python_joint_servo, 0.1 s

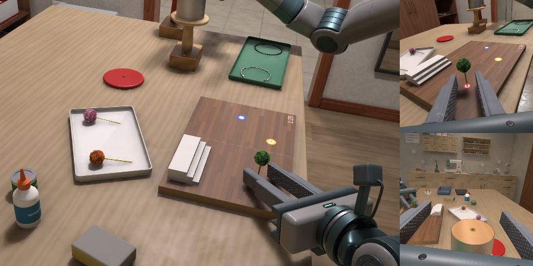R joints 35 37 1 82 -64 84 -56, 667 -298 187, 25 96 -7, 96 -26 -9, 128. L joints 31 64 -63 129 -137 8 11, 500 114 33, 48 -84 -25, -87 -50 0, 34. Torso joints 640. Camera 598 660 460, 1 -83 -55, -99 -8 11
right.servo_j([0.605, 0.642, 0.010, 1.428, -1.120, 1.471, -0.976])
right.gripper.move(0.128)
left.servo_j([0.539, 1.113, -1.108, 2.260, -2.392, 0.145, 0.193])
left.gripper.move(0.034)
torso.move(0.640)

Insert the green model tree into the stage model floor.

left.servo_j([0.544, 1.116, -1.112, 2.259, -2.388, 0.142, 0.192])
